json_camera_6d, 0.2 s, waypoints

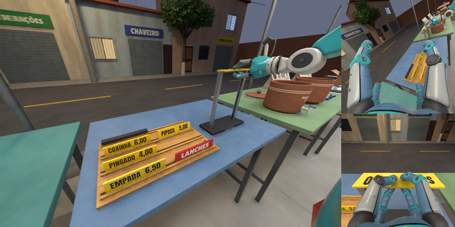R 304 -201 523, -47 -22 85, 68 53 51, 12, tips 0 -12 123, 16 0 123, 0 13 124, -16 0 123. L -343 -84 42, 43 -32 84, 86 -13 -49, 126, tips 0 73 123, 73 0 123, 0 -73 123, -73 0 123. Base. Head -37 25. Camera 338, 0 -90 -43
{"right": {"position": [0.304, -0.201, 0.523], "rotation": [0.564, -0.820, 0.098, 0.678, 0.528, 0.512], "gripper": 0.012, "thumb": [0.000, -0.012, 0.123], "index": [0.016, 0.000, 0.123], "middle": [0.000, 0.013, 0.124], "ring": [-0.016, 0.000, 0.123]}, "left": {"position": [-0.343, -0.084, 0.042], "rotation": [-0.269, -0.938, -0.220, 0.860, -0.132, -0.492], "gripper": 0.126, "thumb": [0.000, 0.073, 0.123], "index": [0.073, 0.000, 0.123], "middle": [0.000, -0.073, 0.123], "ring": [-0.073, 0.000, 0.123]}, "base": [0.000, 0.000, 0.000], "head": [-0.638, 0.443]}

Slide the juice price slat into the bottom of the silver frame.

{"right": {"position": [0.304, -0.201, 0.523], "rotation": [0.564, -0.820, 0.098, 0.678, 0.527, 0.512], "gripper": 0.000, "thumb": [0.000, -0.010, 0.123], "index": [0.011, 0.000, 0.123], "middle": [0.000, 0.010, 0.123], "ring": [-0.011, 0.000, 0.123]}, "left": {"position": [-0.343, -0.084, 0.042], "rotation": [-0.270, -0.938, -0.219, 0.860, -0.133, -0.492], "gripper": 0.126, "thumb": [0.000, 0.073, 0.123], "index": [0.073, 0.000, 0.123], "middle": [0.000, -0.073, 0.123], "ring": [-0.073, 0.000, 0.123]}, "base": [0.000, 0.000, 0.000], "head": [-0.637, 0.444]}
